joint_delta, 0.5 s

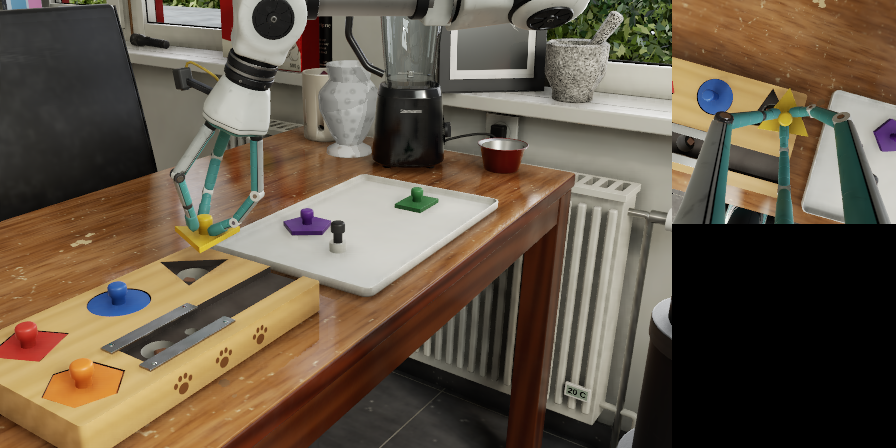R joints 54 27 -66 83 -134 73 -27, 626 -26 97, 34 11 -93, -18 -97 -18, 16, tips 0 -12 199, 13 8 199, -12 8 199. Torso joints 463. Base. Camera -46 581 430, 56 -75 -35, -80 -60 0

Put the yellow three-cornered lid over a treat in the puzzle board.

R488472486473489470482484t500509497i484492493m515494495 B500500500
